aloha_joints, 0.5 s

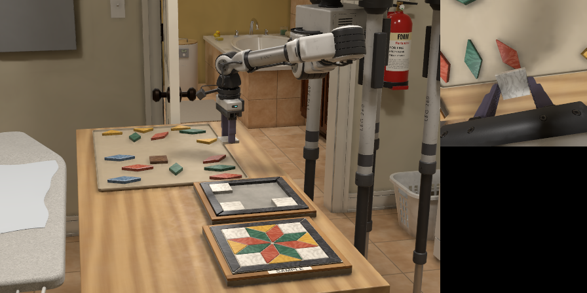R joints -80 108 91 138 78 75 -48, 560 54 80, 0 -1 -100, -14 -99 1, 53. Torso joints 652. Base. Camera 1436 1832 655, -41 -86 -29, -90 43 0
[-1.388, 1.888, 1.592, 2.401, 1.361, 1.313, -0.845, 0.48, 0.652, 0.000, 0.000, 0.000]

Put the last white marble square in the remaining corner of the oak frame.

[-1.626, 1.836, 1.598, 2.247, 1.374, 1.378, -0.428, 0.43, 0.654, 0.000, 0.000, 0.000]
